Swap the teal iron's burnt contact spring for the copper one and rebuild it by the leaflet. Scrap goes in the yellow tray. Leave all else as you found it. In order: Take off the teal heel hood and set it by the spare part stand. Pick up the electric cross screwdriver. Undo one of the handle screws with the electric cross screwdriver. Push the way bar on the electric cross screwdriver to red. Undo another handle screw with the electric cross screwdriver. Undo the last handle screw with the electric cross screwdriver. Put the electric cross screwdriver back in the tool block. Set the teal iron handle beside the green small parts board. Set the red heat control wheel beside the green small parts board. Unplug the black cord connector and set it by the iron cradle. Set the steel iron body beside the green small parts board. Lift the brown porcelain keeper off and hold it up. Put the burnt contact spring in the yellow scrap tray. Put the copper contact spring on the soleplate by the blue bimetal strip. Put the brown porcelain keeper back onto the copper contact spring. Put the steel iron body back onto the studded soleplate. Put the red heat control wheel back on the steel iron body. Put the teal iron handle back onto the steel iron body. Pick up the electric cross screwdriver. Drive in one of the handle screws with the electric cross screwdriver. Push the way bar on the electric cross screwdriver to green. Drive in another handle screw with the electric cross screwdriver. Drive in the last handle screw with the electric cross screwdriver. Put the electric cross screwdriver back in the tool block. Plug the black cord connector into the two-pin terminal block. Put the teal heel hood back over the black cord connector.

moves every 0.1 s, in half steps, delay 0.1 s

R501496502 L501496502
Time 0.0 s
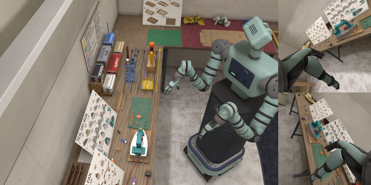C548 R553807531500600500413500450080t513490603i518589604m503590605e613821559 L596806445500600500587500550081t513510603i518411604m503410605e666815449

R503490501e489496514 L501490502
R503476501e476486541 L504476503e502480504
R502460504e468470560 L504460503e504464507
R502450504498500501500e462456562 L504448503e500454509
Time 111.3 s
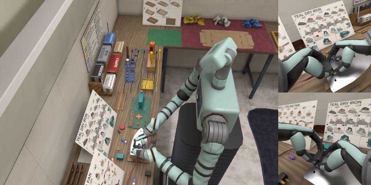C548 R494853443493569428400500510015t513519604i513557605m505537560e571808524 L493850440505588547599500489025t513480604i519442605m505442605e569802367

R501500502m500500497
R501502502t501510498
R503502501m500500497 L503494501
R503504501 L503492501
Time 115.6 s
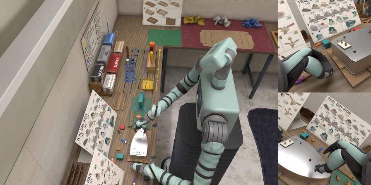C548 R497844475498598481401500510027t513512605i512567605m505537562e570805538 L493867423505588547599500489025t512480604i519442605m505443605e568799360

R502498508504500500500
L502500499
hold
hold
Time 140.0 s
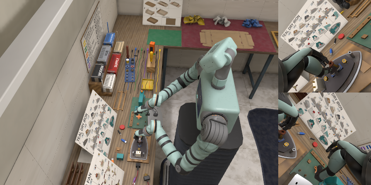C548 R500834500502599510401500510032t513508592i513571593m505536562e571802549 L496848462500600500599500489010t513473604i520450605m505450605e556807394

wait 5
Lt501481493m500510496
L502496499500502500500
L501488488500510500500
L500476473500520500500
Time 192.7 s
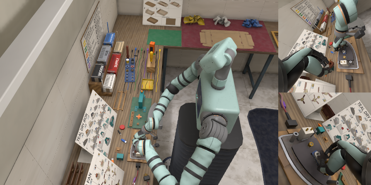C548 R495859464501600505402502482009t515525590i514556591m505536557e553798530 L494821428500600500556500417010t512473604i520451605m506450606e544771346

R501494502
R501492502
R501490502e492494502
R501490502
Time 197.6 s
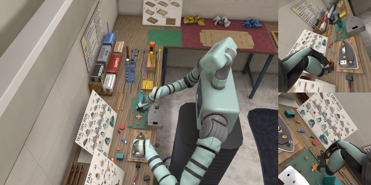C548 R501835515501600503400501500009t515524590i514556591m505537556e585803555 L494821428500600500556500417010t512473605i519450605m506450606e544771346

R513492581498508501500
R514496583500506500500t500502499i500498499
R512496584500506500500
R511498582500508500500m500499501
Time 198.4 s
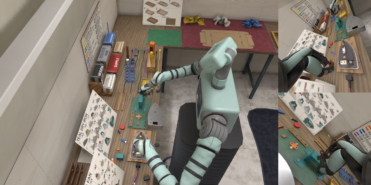C548 R506834552500600502401500510009t515524590i514555591m505536557e598790574 L494821428500600500556500417010t512473605i519450605m506450606e544771346

R513496581500508500500
R514496583500508500500
R513496581498508501500
R513498581499508503500t500503499
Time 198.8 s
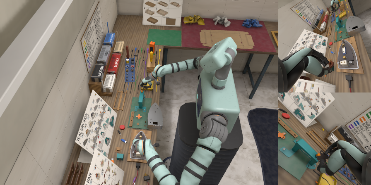C548 R508834570500600501401500516009t515524590i514555591m505536557e603782580 L494821428500600500556500417010t512473605i519450605m506450606e544771346

R513498581501506502500
R513496581500506500500m500501499
R513496581500508500500
R512502579500508500500
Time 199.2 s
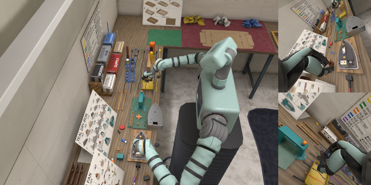C548 R510834589500600500402500522009t515524590i514556591m505537556e605775585 L494821428500600500556500417010t512473605i519450605m506450606e544771346

R512512575500506500500
R510532558
R507550539501502502500
R504556525
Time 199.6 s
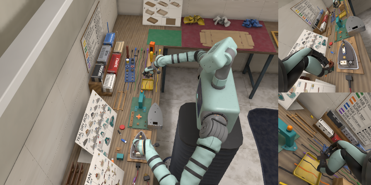C548 R512840602500600500403500524009t515524590i514556591m505537556e604774586 L494821428500600500556500417010t512473605i519450605m506450606e544771346

R504552516
R504534507
hold
Rt501503499i500498500
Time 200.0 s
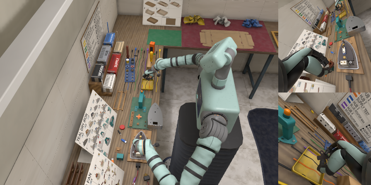C548 R512850605499600500403500525009t515524590i514556591m505537556e601779583 L494821428500600500556500417010t512473605i519450605m506450606e544771346

hold
Rm500499501
hold
hold
hold
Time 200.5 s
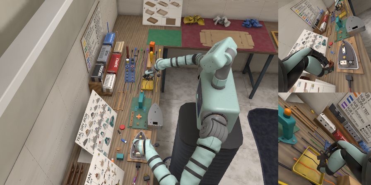C548 R512850605499600500403499525009t515525590i514556592m505536557e601779583 L494821428500600500556500417010t512473605i519450605m506450606e544771346

hold
R501496497
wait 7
R503514496
R501532497
R502538499
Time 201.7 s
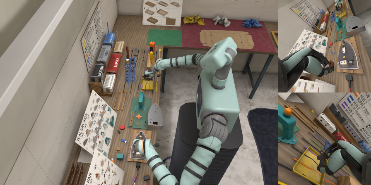C548 R512852604499600500403499525009t515525590i514556592m505536557e600780582 L494821428500600500556500417010t512473605i519450605m506450606e544771346

R502538499499500498500
R502534499
R502532499
R502526499
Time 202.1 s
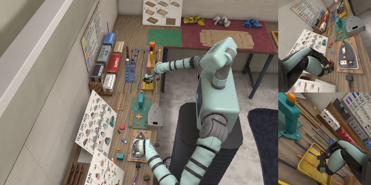C548 R512861604500600499403500525009t515525590i514556592m505536557e596784580 L494821428500600500556500417010t512473605i519450605m506450606e544771346

R504522498
R502518499
R500518500 Lt500481494i500508497
R502516499
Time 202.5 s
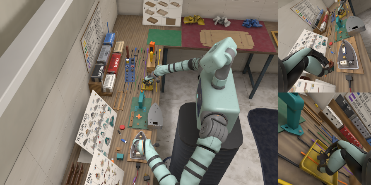C548 R512868605500600499403500524009t515525590i514556592m505536557e593787577 L494821428500600500556500417010t512473605i519450605m506450606e544771346

R502510499
R502508499
R502506499
Lt502481493i498507498
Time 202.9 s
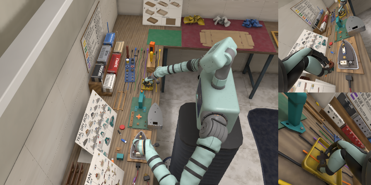C548 R512871605500600499403500525009t515525590i514556592m505536557e591788576 L494821428500600500556500417010t511473605i521451605m506450606e544771346

R502498499
hold
hold
Rt500502499i500498499
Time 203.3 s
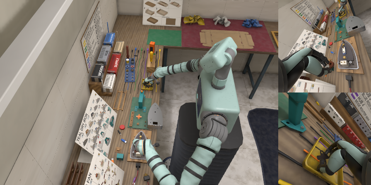C548 R512871605500600500403500525009t515525590i514556592m505536557e591788576 L494821428500600500556500417010t511473605i520451605m506450606e544771346

Rt500501500i500499500
Rt500499500i500501500
Rt500498500i500502500 Lt503481493i499508496
Rt500497500i500503500
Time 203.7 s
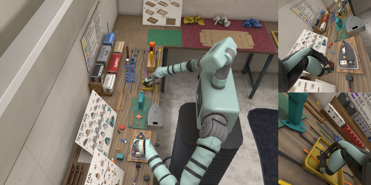C548 R512871605500600500403500525009t515524590i514556592m505536557e591788576 L494821428500600500556500417010t512473605i520451605m506450606e544771346

Rt500497500i500503500
Rt499495501i499505500m500500501
Rt499495500i499503500m500500503
Rm500500504
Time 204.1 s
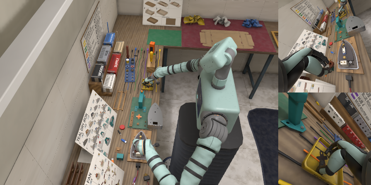C548 R512871605500600500403500525017t514519591i514561592m505536558e591788576 L494821428500600500556500417010t512473605i521451604m506450606e544771346

Rm500500504
hold
hold
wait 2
R502492499
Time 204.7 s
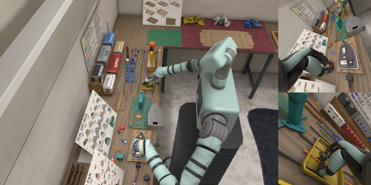C548 R512871605500600500403500525019t514518590i514562592m505536562e591788576 L494821428500600500556500417010t512473605i521451604m506450606e544771346

R502484499
R502472499
R501446497 Lt503481493i498507498
R501422497
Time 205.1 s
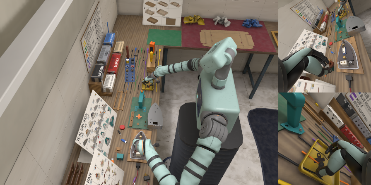C548 R512865605500600500403500525019t514517590i514562592m505536562e595785578 L494821428500600500556500417010t513473605i521451604m506450606e544771346

R502406499
R501396497
R498394488500496500500
R497402472500490500500
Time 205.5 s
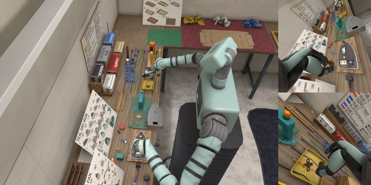C548 R512843604500600500403500524019t514517590i514562592m505536562e602775585 L494821428500600500556500417010t514473605i520450605m506450606e544771346

R488432441500482500500
R481464411497472499500e495496503
R479482398497468499500
R477492395498466501500
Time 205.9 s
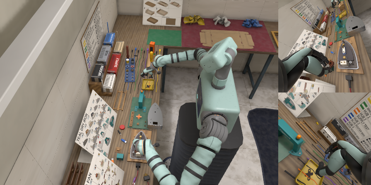C548 R508834587500600500400500505019t514517590i514562592m505536562e602772587 L494821428500600500556500417010t514473605i520450605m506450606e544771346

R477496395498466501500
R478496392497466499500
R479496394499464498500
R479498394500466500500
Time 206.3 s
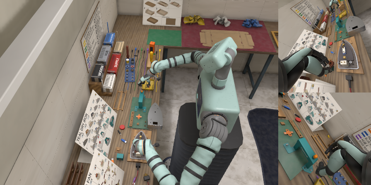C548 R504834567501600500401501483019t514517590i514562592m505536562e598775586 L494821428500600500556500417010t514473605i520450605m506450606e544771346

R479496394498466501500
R479496394498466501500e454528477
R479496394498466501500e450530472
R479500398498466501500e446526469
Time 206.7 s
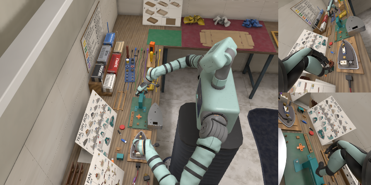C548 R498834540500600500411500455019t514517590i514562592m505536562e585782580 L494821428500600500556500417010t514473605i520450605m506450606e544771346

R480516405499470498500
R484538416499474498500
R491568448498484501500
R499588480499494503500
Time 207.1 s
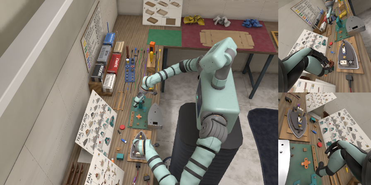C548 R494841524501600500421501439019t514517590i514562592m505536562e576787573 L494821428500600500556500417010t514473605i520450605m506450606e544771346

R503584496
R505566502500500500500
R504534503
R503508501
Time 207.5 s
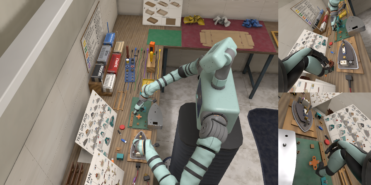C548 R494858522501600500422500438019t514517590i514562592m505536562e575793566 L494821428500600500556500417010t514473605i520450605m506450606e544771346

hold
hold
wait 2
R501498502
hold
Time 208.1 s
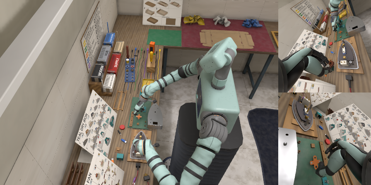C548 R494858522501600500421500438019t514517590i514562592m505536562e575793566 L494821428500600500556500417010t514473605i520450605m506450606e544771346

R501498502
Lt500481493
hold
hold
hold
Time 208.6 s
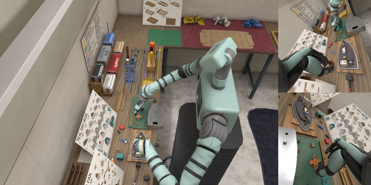C548 R494858523501600500421500438019t514517590i514562592m505536562e575793566 L494821428500600500556500417010t513473605i520450605m506450606e544771346

hold
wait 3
R500520500
R499542503501500502500
R499540503
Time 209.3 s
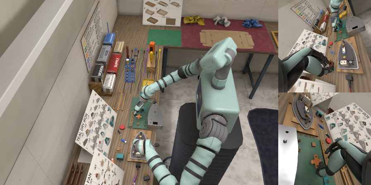C548 R493863523500600500421500438019t514517590i514562592m505536562e574795564 L494821428500600500556500417010t513473605i520450605m506450606e544771346

R500528500
R503520501
R503514501
R502510499
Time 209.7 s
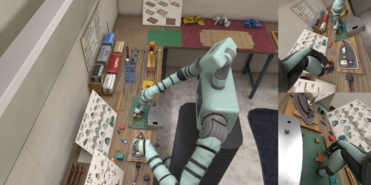C548 R493868523500600500421500438019t514517590i514562592m505536562e574796562 L494821428500600500556500417010t513473605i520450605m506450606e544771346

R502508499
hold
R501498502
R501498502
hold
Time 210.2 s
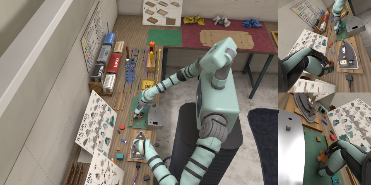C548 R493870523500600500421500438019t514517590i514562592m505536562e573796561 L494821428500600500556500417010t513473605i520450605m506450606e544771346

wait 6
Rt500502500i501497499
Rt500505500i501494499
Lt502482493i498509496
Ri500495500
Rt500502500i500496500
